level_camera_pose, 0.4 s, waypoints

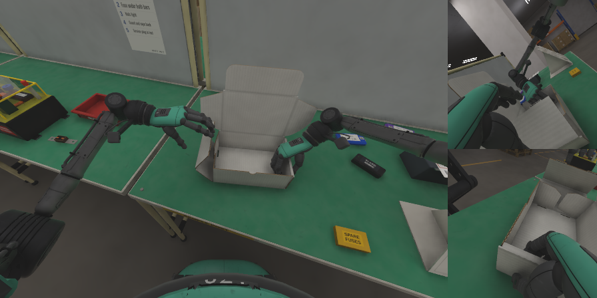R 209 503 299, -2 93 -37, -100 0 7, 8, tips 18 37 121, 22 60 124, 4 60 123, -12 61 121, -28 63 109. L -83 376 344, 60 80 -5, -80 60 7, 96, tips 15 10 124, 21 -103 125, 4 -103 125, -13 -104 122, -27 -102 104. Base. Head 0 46. Camera 529, 0 77 63, 100 0 0
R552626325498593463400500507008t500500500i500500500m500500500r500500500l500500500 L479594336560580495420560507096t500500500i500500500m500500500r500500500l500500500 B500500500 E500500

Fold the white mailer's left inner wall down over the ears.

R553628324497590457400500508000t502507497i501500500 L486605336576565494436576506096t500501500i500498500m500498500r500498500l500498498 B500500501
